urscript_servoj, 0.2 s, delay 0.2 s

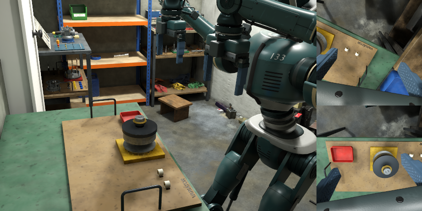R joints 140 43 -109 105 -51 97 -121, 375 -180 326, 0 0 -100, 0 100 0, 110. L joints 125 31 -93 96 -58 102 -112, 402 110 325, 0 0 -100, 0 100 0, 110. Torso joints 378. Base. Camera 965 668 599, -50 -76 -41, -85 53 4
servoj([2.4416, 0.7479, -1.8950, 1.8384, -0.8988, 1.6992, -2.1121]) # right
rq_move(0) # right
servoj([2.1860, 0.5490, -1.6192, 1.6830, -1.0134, 1.7767, -1.9600]) # left
rq_move(0) # left
set_torso([0.378])
set_base([0.000, 0.000, 0.0000])

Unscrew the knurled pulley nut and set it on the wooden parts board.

set_base([0.023, 0.060, -0.0344])
